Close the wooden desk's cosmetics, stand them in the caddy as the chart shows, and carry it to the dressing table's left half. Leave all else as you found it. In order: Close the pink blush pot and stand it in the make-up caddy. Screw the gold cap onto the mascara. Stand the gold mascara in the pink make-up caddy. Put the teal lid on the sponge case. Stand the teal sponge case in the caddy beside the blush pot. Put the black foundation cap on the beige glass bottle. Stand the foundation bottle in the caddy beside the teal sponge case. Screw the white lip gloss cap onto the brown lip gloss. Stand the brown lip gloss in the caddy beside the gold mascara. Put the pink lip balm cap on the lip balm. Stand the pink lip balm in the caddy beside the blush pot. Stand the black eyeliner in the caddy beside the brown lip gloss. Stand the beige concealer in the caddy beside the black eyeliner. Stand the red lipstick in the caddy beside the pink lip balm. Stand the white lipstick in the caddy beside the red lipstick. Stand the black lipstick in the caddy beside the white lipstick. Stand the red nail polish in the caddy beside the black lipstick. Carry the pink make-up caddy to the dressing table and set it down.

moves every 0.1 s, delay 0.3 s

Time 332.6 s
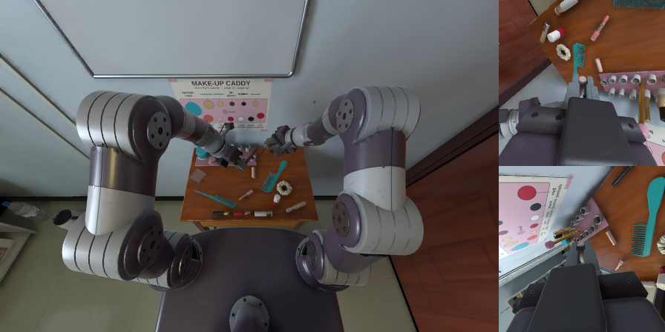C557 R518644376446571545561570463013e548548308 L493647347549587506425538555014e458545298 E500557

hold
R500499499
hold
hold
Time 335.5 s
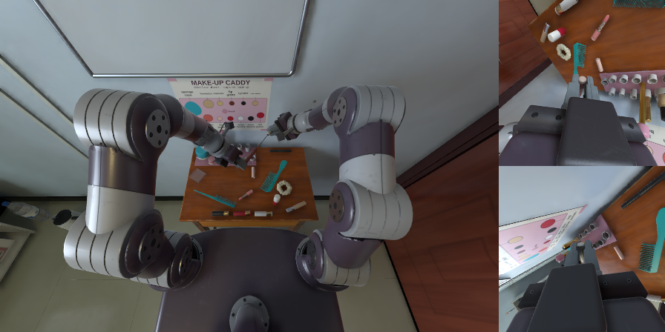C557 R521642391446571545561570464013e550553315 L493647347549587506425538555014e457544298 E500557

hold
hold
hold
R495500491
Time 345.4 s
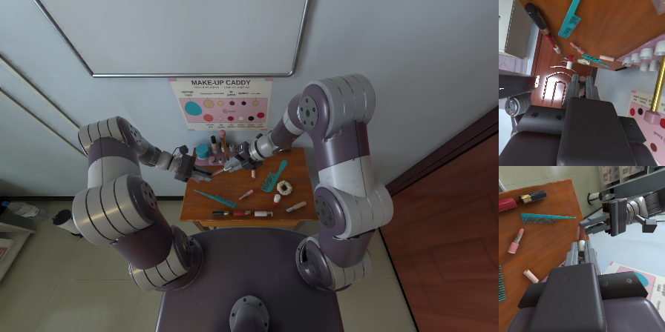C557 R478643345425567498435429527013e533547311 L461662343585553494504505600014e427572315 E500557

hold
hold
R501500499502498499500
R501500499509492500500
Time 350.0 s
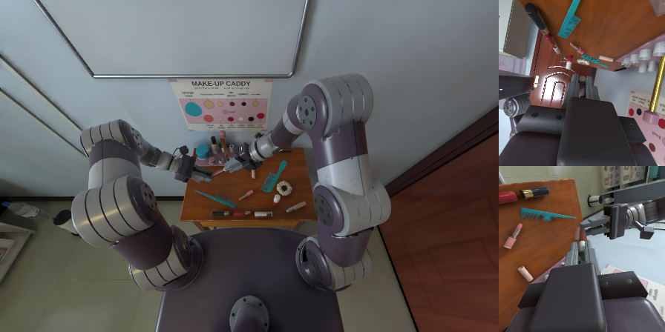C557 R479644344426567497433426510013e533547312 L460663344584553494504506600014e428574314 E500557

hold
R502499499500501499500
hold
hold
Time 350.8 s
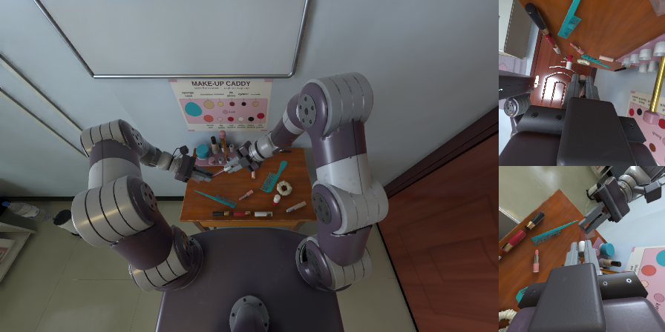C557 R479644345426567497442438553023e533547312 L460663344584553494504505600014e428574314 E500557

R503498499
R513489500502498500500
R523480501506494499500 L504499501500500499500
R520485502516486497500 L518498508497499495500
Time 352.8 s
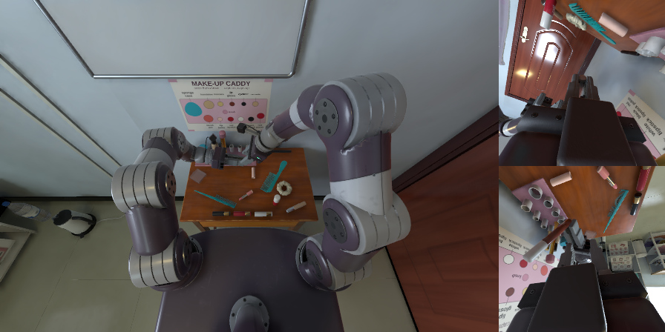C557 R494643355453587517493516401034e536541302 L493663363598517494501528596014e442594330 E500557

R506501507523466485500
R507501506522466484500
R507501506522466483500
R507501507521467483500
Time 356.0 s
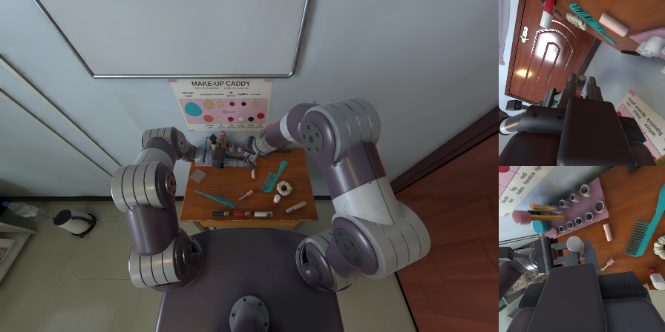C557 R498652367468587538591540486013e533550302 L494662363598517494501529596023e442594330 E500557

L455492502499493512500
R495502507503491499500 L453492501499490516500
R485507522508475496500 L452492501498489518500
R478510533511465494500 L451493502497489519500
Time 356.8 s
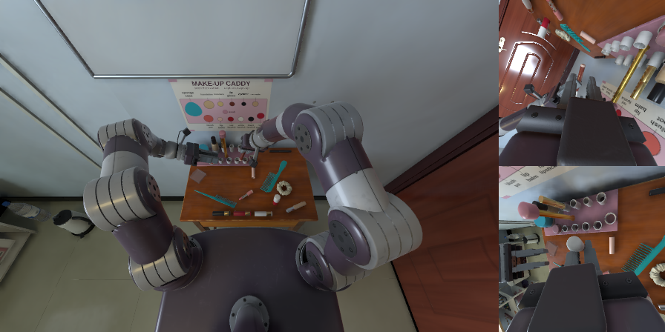C557 R491655378460585533591533526013e531562312 L460658364588547512473528592023e426575318 E500557

R477510536519463496500 L482496500499496508500
R481513530516470497500 L496499501
R489516518510481498500 L501499500
R495513507506491499500
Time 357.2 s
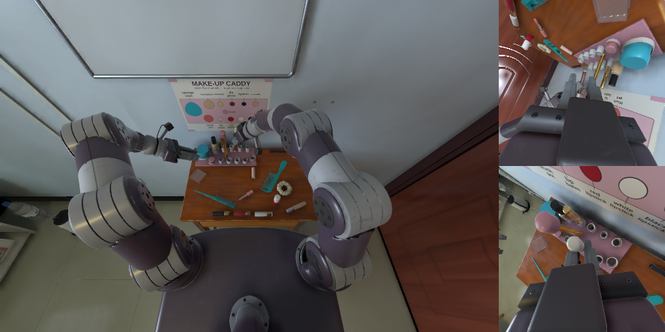C557 R480660394449582528562513577013e528577325 L442655365572566521454522586023e425566311 E500557

R498505501503497500500
R500500499
hold
hold
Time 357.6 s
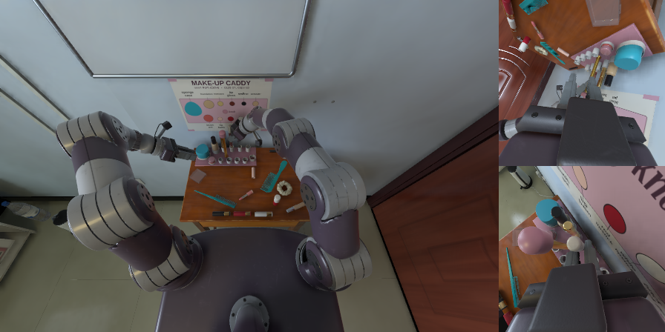C557 R476665400445580525542501591013e527585328 L442655365571567521454522586023e425566310 E500557

hold
hold
hold
R502499500
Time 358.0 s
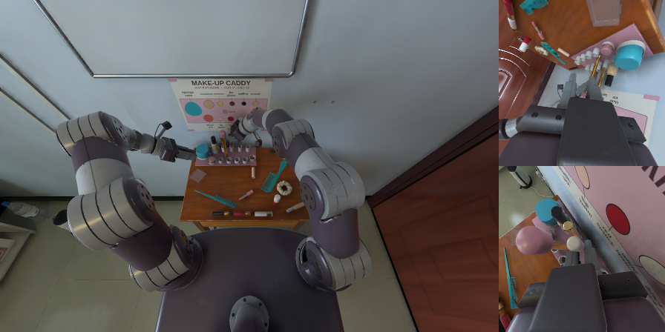C557 R476666401445579525541500591013e527586329 L442655365571567521454522586023e425566311 E500557

R502500501
R502502500
R501503499
R501504499
R501504499
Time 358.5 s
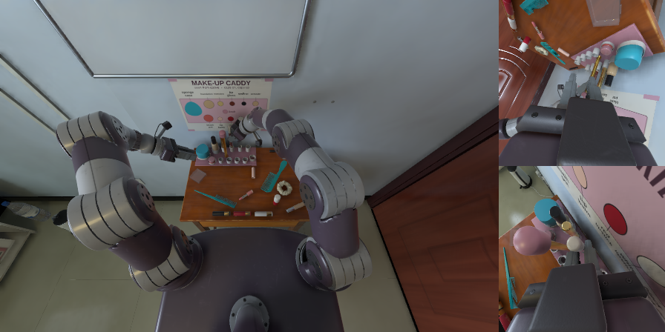C557 R476666401445580525541500591013e527586329 L442655365571567521454522586023e425566311 E500557

hold
hold
hold
R501509499
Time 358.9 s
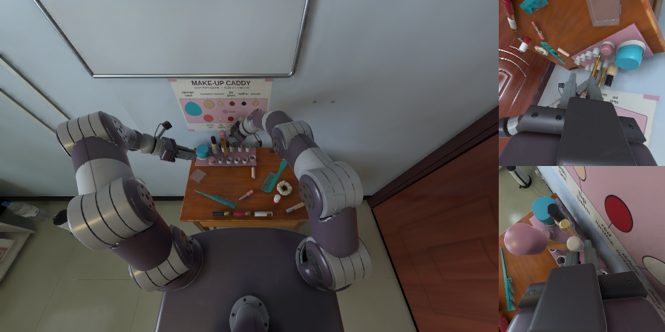C557 R476668401445579525542500591013e527588329 L442655365571567521454522586023e425566311 E500557

R501518499
R501518499
R501513499500500500510
R501506498500500500508
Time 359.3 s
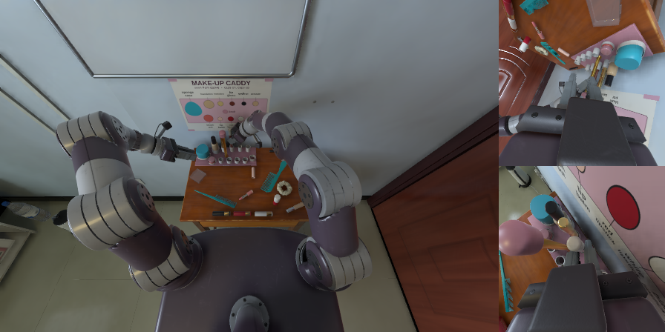C557 R476672401445580525541500591013e526591330 L442655365571567521454522586023e425566311 E500557

hold
R501499499
hold
hold
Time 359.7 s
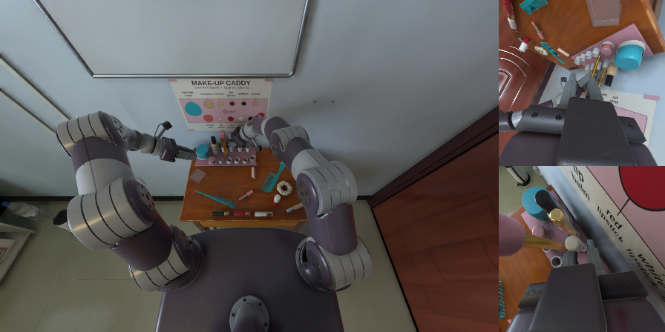C557 R476676401445580525541500591021e526593331 L442655365571567521454522586023e425566311 E500557

hold
hold
hold
hold
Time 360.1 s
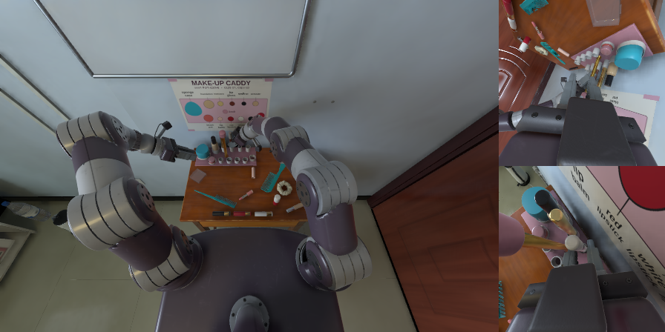C557 R476676401445580525541500591021e526593331 L442655365571567521454522586023e425566311 E500557

hold
hold
hold
hold
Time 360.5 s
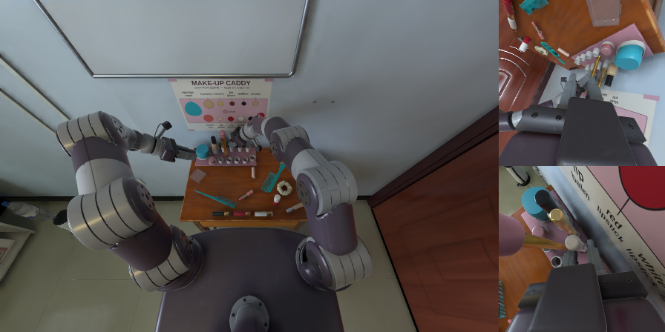C557 R476676401445580525541500591021e526593331 L442655365571567521454522586023e425566311 E500557

hold
hold
hold
hold
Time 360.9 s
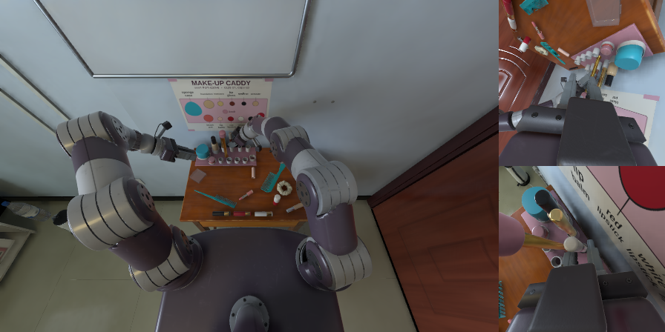C557 R476676401445580525541500591021e526593331 L442655365571567521454522586023e425566311 E500557

R507487496 L518507498492493505503
R516476492500501500500 L536516497485486510506
R529477488500505499500 L544518496484483513500
R539485484498508498500 L543517496486482514503
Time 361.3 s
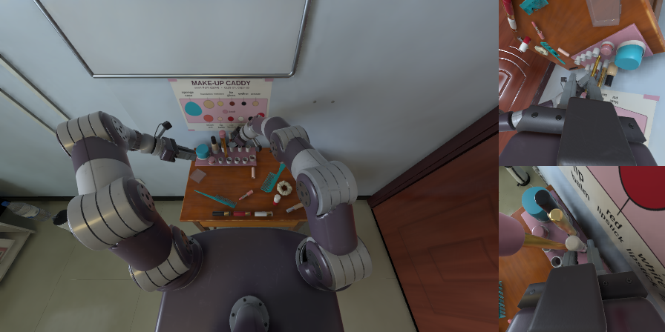C557 R477674401445580525541500591021e527591330 L445657365569570521450525583026e428565311 E500557

R544490481497510497500 L541517497489481513500
R546492481497512496500 L540517497491481513504
R547493480497512496500 L540517498494481513500
R547493480497512496500 L540516498498480512503
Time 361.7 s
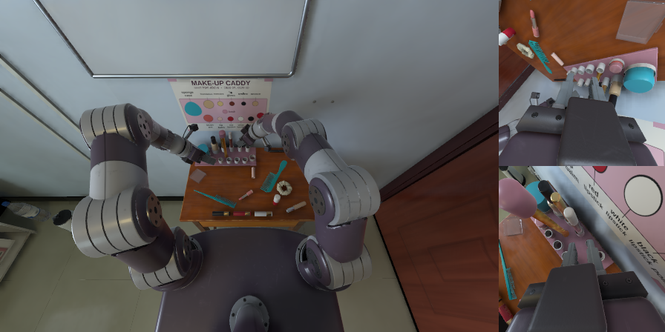C557 R489667396449581529549500587021e531582326 L460664364551584519428529563032e439561311 E500557

R548493480496512496500 L541516498502480511500
R548493480496512496500 L541516499504480510500
R547492480496512496500 L541516500507480508500
R547493479496512496500 L541515500510481506500
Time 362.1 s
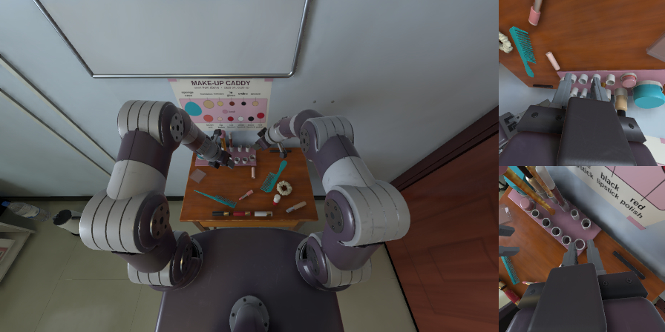C557 R509665388459584534564501577021e539572317 L477672364527593524409517537039e456559312 E500557

R547493479497511497500 L542514500513482504500
R547492479497511497500 L539512500514485503500
R547492479496512497500 L524507499509491501500
R546493480495512496500 L509502499
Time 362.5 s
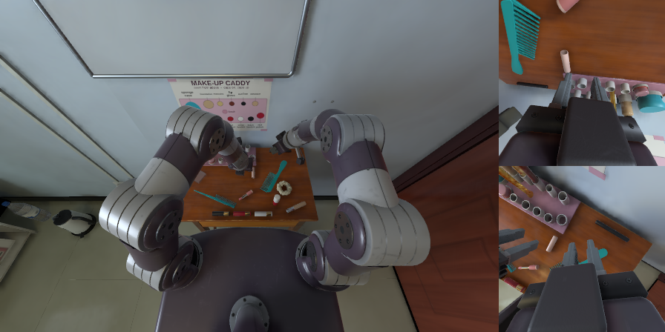C557 R532661379470588536578501563021e548562308 L497680364504590543400501507039e479566311 E500557

R545493480496511496500
R542493480496511497500
R527495487 L499499500
L499499500501500500500
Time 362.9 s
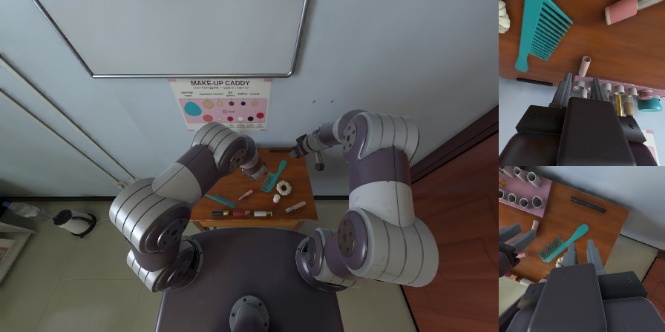C557 R552658371480591536587500549021e554557302 L503682364499587550400500499039e485570309 E500557

R501500499499501499500
hold
hold
hold
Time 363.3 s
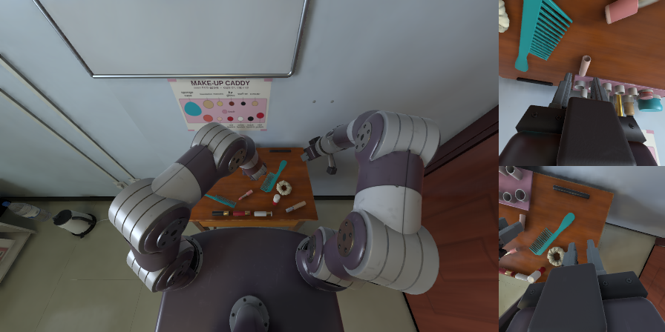C557 R559657368483592535590500543021e556555301 L503682365499586551400500499039e484571308 E500557

hold
hold
R499499499 L498500500
R498499499
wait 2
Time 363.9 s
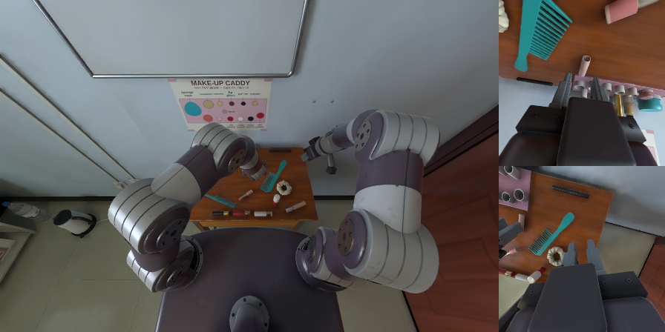C557 R560657368483592535590500543021e556555301 L503682365499586551400500499039e484571308 E500557

hold
L498506503
L497513507499501500500
L498515508
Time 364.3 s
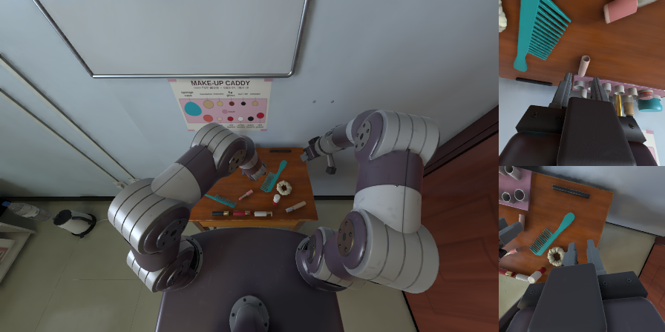C557 R559657368483592535590500543021e556555301 L503682365499586551400500499039e484571308 E500557

L499512507
L500509505
L500506503
L499505502
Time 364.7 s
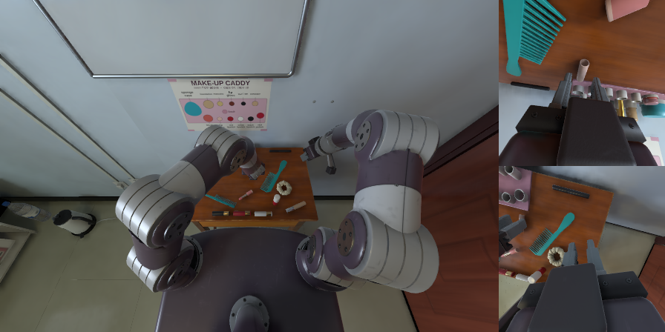C557 R559657368483592535590500543021e556555301 L502688368499587549400500500039e484575311 E500557

L499504502
hold
hold
L499499499500500500461
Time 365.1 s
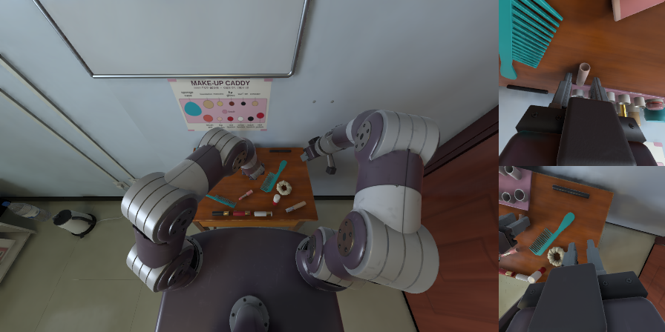C557 R559657368483592535590500543021e556555301 L502691370500587550400500500039e485579314 E500557

hold
hold
hold
hold
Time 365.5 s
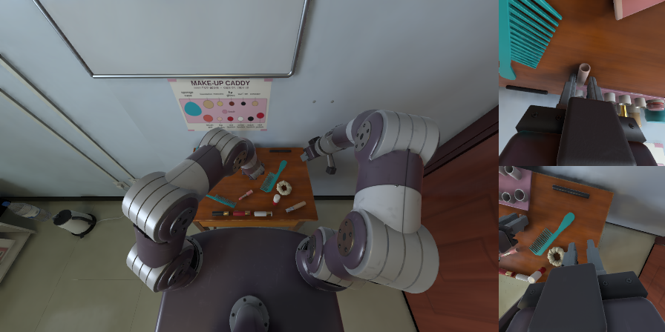C557 R559657368483592535590500543021e556555301 L502691370499587550400500500015e485579314 E500557

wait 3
R485507492491510502504 L499487499
R470514484482519505507 L496475499
R464517482479523505500 L483474502498499501500
R463517482479524505503 L468478504496499501500
R463517482478524506500 L458481504495499501500
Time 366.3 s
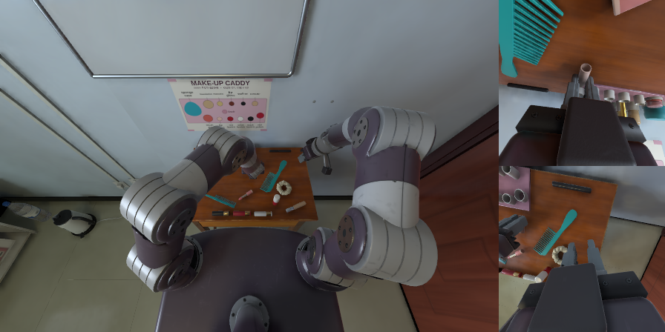C557 R553661365484596524595508529028e554554305 L502686370500587550400500500015e484575313 E500557

R463516482478524506503 L454482503495499501500
R463515482478524506500 L453482502496500501500
R462515483479524506504 L453482501497500501500
R462515483479524507500 L453482499498500500500
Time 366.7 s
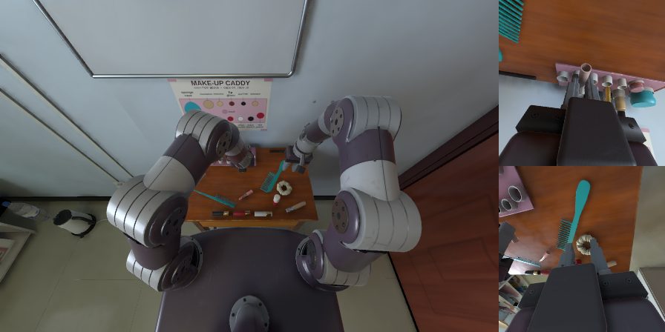C557 R538669357481598498598518489034e548558315 L486678371498590544400499499015e474565315 E500557

R462514483479524507500 L453481497499500499500
R461514484479524507500 L454480496500500499500
R461514484479524507500 L454480495502500499500
R461514485479524507500 L454480495503500500500
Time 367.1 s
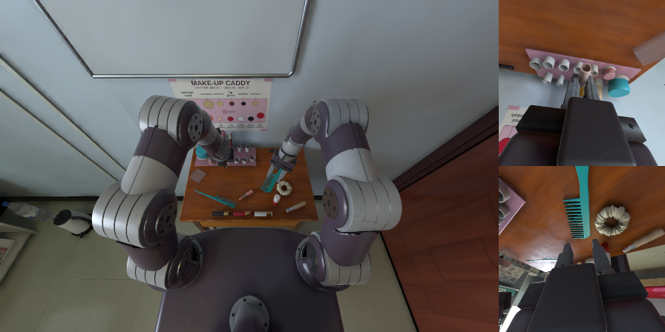C557 R522676349469592476585516450038e543566323 L467670371500591541400500499015e461557313 E500557

R464512487480523506500 L454480493504500500500
R478507493488515504500 L454480492506500501500
R492501498 L457481492506499502500
R499499500500501502500 L474487494504499502500
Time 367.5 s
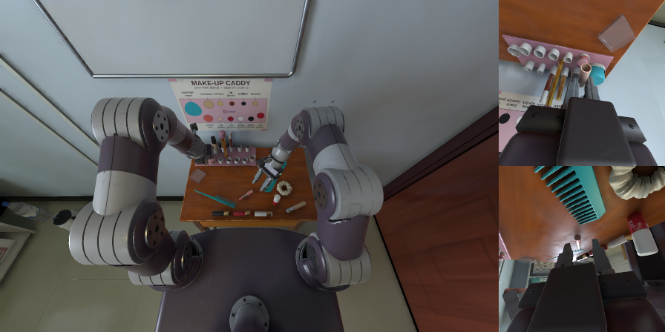C557 R505682343451579462562501422038e539577330 L447661369502590545400502500015e450552303 E500557

R501499500 L491495497
hold
hold
hold
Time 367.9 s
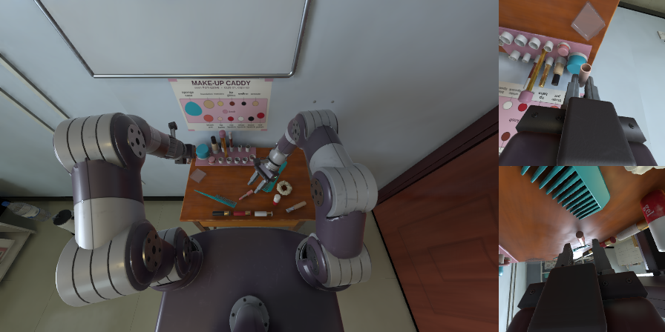C557 R503683343448576462559499419038e538579331 L436656367500587550400500499015e446552296 E500557

hold
hold
hold
hold
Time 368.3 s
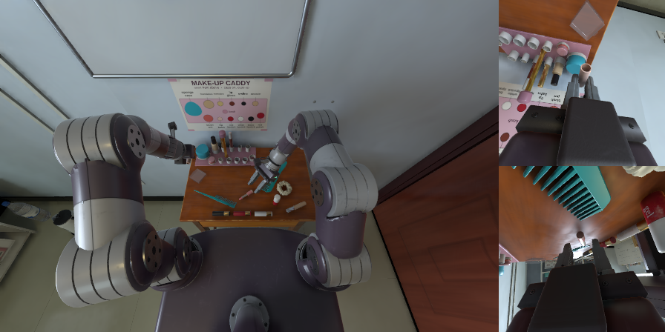C557 R503683343448576462559500419038e539579331 L436656367500587550400500499015e446552295 E500557

L501499499
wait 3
R498504498
R495509496500500501500
R493511494
R493510494
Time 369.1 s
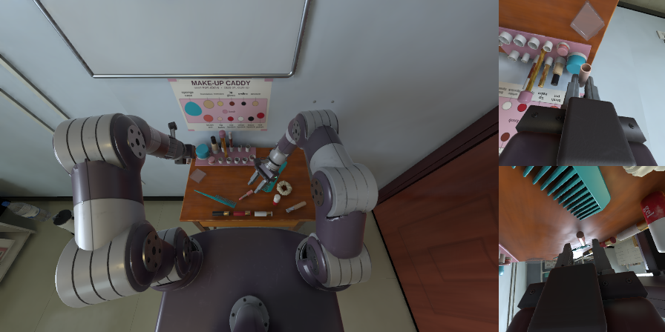C557 R503683343447576462558500419038e538580331 L436656367500587550400500499015e446552295 E500557

R494508495
R496506496
R497504497
R498502497
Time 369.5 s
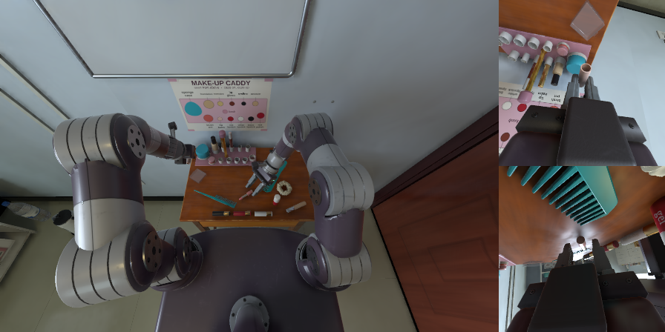C557 R500688341447575461559500419038e536583332 L436656367500587550400500499015e446552295 E500557

R498502498
R498503497
R498503497500500500462
hold
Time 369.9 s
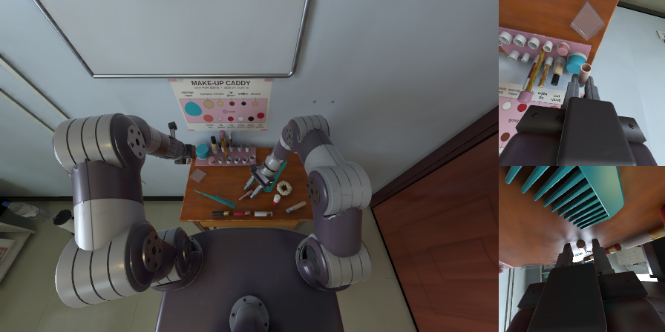C557 R499689340447576462559500419038e535584332 L436656367500587550400500499015e446552295 E500557

R499503498
hold
hold
hold
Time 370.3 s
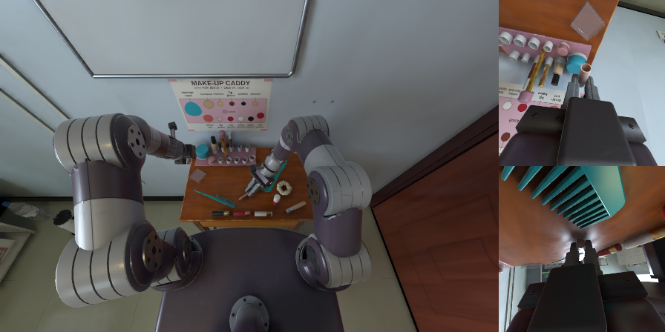C557 R498689340446575462558501419014e535584332 L436656367500587550400500499015e446552295 E500557

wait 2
R499490498 L511502497495497488500
R499477498498503498500 L522505494490493477500e491496517
R499472500493512493500e500485494 L527505492489491472500e490500518
R500474501487521489500 L528503491489490471500
R500477501484528486500 L529501492489489471500
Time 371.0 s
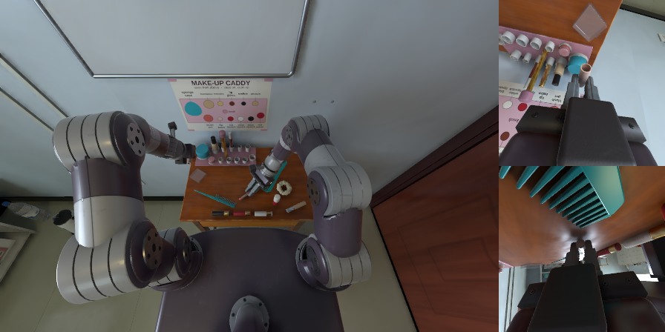C557 R498686340447576462558500418014e535580330 L439657366508589546401512495015e444551299 E500557

R499480502482532484500 L529501493489488471500
R499481502481534484500 L530500493490486470500
R499480502481534485500 L530499494490484470500
R499480503481535486500 L531499494491482471500
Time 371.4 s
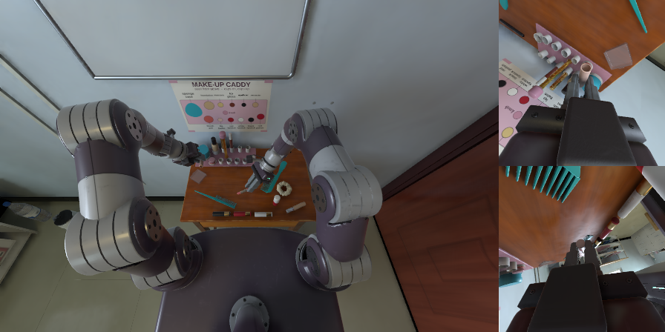C557 R498677340448578465525475406014e535572326 L451660363539585535416549475015e440554306 E500557

R499480503481535486500 L532500494492481471500
R499480502482535487500 L533502495493479472500
R499481502482535487500 L532506496493476473500
R499481502482536488500 L531510496494475475500
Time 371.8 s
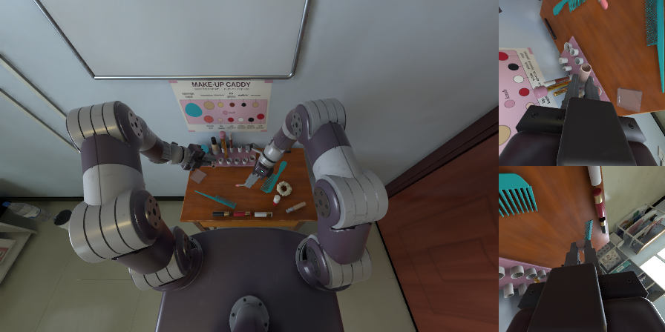C557 R497669342449580470468450420014e535563322 L464660361564568537453572449015e437560310 E500557

R499480503482536489500 L531516496496474478500
R499480503482536490500 L530523496498473481500
R499482502483534490500 L526526496499474485500
R499489501489522494500 L515518496500483492500
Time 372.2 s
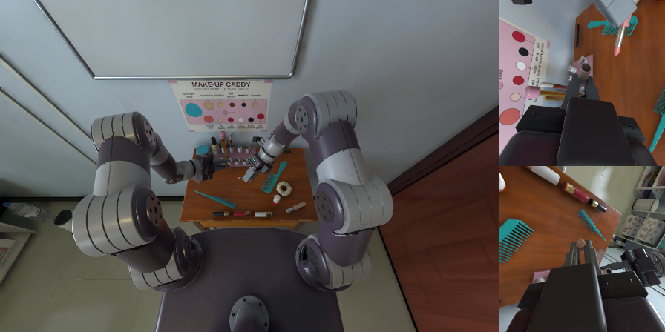C557 R497661343449583476425444464014e535556318 L478664360570546555503575434015e442572314 E500557

R500496500 L505507497500493498500
L500501498
hold
hold
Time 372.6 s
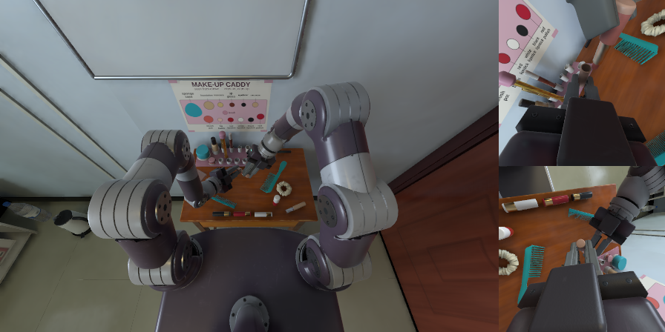C557 R496655344449584479414450508014e535552315 L486673359557535574535571439015e453583317 E500557

hold
hold
L501503497
L501506496499500499500
L501504497
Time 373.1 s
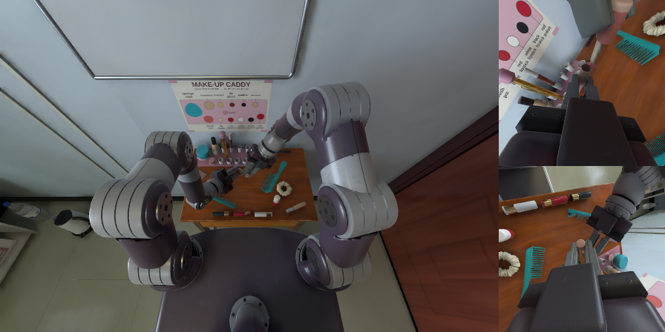C557 R496655344449584479414450508014e535552315 L487673359557536574536571439015e453583317 E500557

hold
hold
hold
L500500499
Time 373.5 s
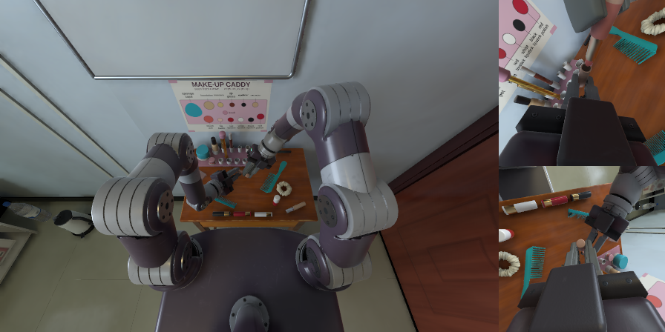C557 R496655344449584479414450508014e535552315 L487674358557536574536570438015e454585318 E500557

hold
L500499499
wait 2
L500498498
L501497497500499501500
L502496496
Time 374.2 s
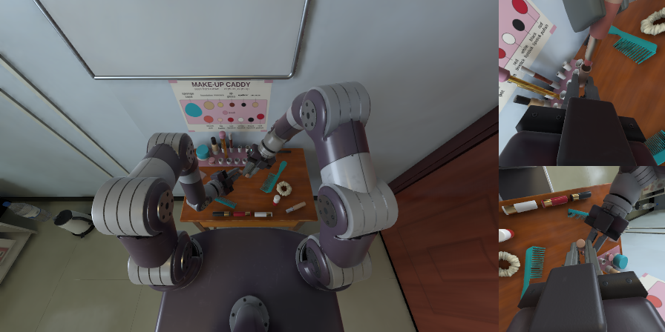C557 R496655344449584479414450508014e535552315 L487675358557536574536570438015e454585318 E500557

L502495496
L502495496
R500499499 L502495496
L502496496
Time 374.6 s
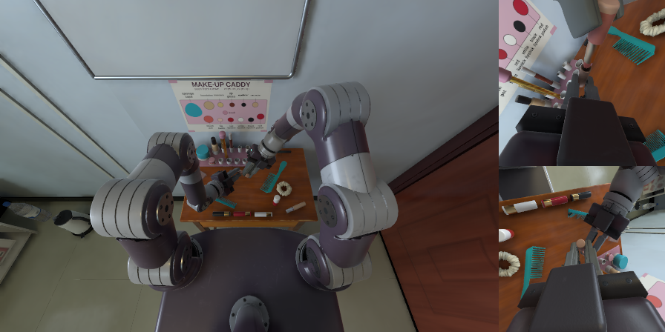C557 R496655344449584479414450508014e535552315 L487674357556537574536570438015e455584317 E500557

L502496496
hold
L501498499
hold
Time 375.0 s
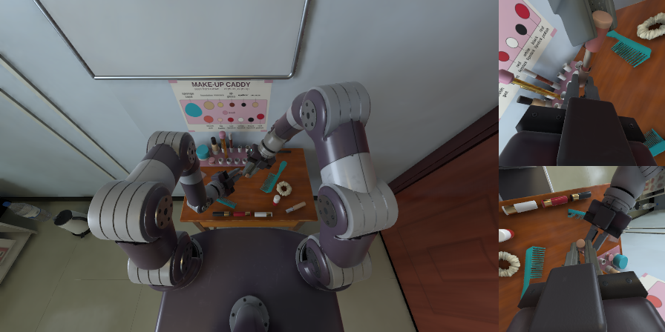C557 R496655344449584479414450508014e535552315 L488672356556537574536570438015e455582316 E500557

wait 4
L502497500506505498500
L504495501511508497500
L503495500508506498500
L501497498
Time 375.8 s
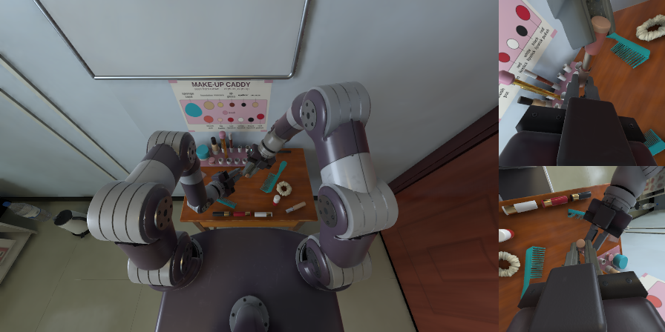C557 R496655344449584479414450508014e535552315 L488671356557535574536571439015e455583316 E500557

L501498497
L500499497
L499499497498499500500
L499500496497497501500
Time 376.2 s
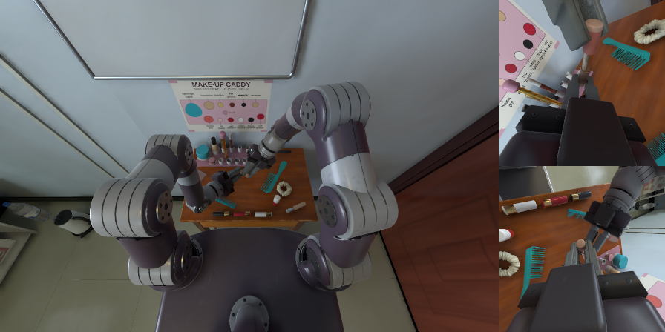C557 R496655344449584479414450508014e535552315 L489670356563527573533575443015e453585317 E500557

L499500496495496501500
L500499495494496501500
L500498496495497501500
L501498497
